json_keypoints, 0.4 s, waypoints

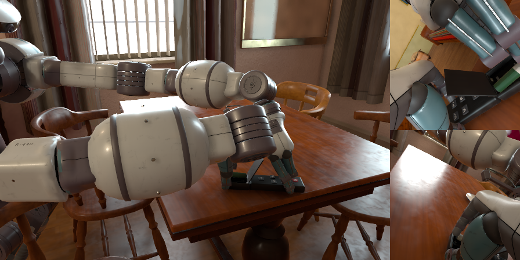R 929 -160 36, -6 26 -96, 0 97 26, 16, tips 21 32 153, 23 83 155, 9 54 93. L 1080 -142 21, 35 2 -94, -14 99 -4, 27, tips 19 -25 153, 22 -89 154, 9 -56 79. Camera 930 -784 403, -12 92 -37, 99 12 0
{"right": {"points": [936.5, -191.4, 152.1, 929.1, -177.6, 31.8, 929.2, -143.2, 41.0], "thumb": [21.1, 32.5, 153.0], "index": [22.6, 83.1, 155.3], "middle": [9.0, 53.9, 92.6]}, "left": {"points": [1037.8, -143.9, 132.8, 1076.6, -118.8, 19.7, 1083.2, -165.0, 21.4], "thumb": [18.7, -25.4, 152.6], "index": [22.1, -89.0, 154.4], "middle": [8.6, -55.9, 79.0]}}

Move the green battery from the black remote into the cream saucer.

{"right": {"points": [939.8, -191.3, 153.6, 932.5, -177.7, 33.3, 932.8, -142.7, 42.6], "thumb": [21.2, 33.1, 152.9], "index": [21.0, 84.0, 155.3], "middle": [8.9, 54.2, 92.7]}, "left": {"points": [1039.1, -144.1, 123.0, 1078.3, -126.0, 9.9, 1082.7, -157.5, 10.9], "thumb": [23.9, -56.3, 144.8], "index": [27.1, -57.8, 145.4], "middle": [8.6, -55.1, 79.6]}}
